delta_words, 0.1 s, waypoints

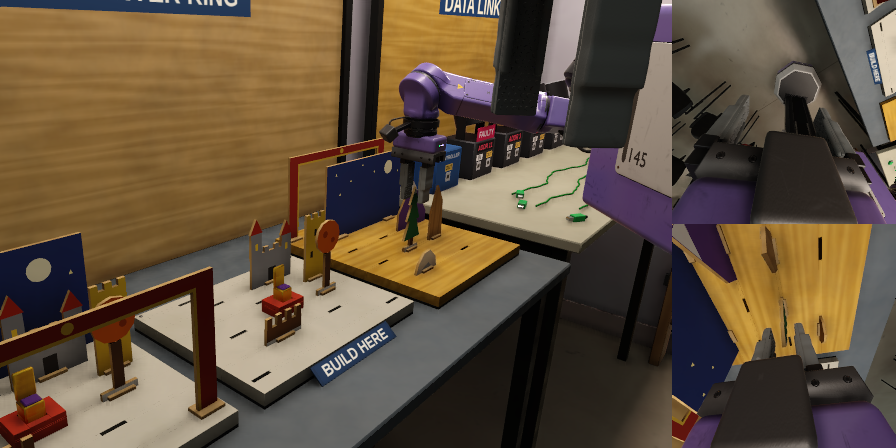R 170 321 1111, 0 100 0, 77 0 -63, 30. L 124 42 334, 0 100 0, -9 0 100, 94. Base. Camera 1283, 1 33 94, 100 -4 0

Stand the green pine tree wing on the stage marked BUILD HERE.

R up 1 tipaway 0 L right 1 down 1 near 1 B500500501
